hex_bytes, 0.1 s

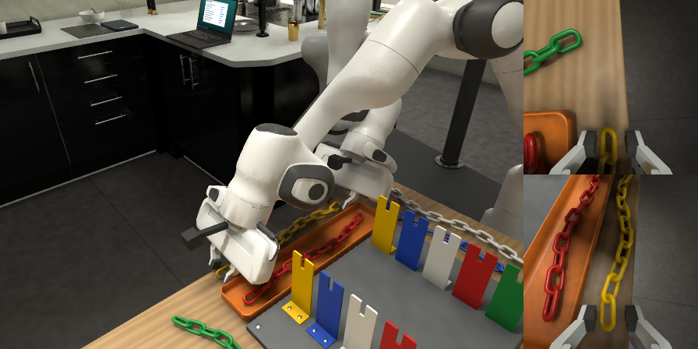R 160 550 736, -46 71 -54, -76 0 65, 30. L -83 553 534, -38 88 -28, -60 0 80, 30. Camera 570, -1 54 84, 100 2 0

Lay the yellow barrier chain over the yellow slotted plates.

800800800800800800A018008018008008008009F1
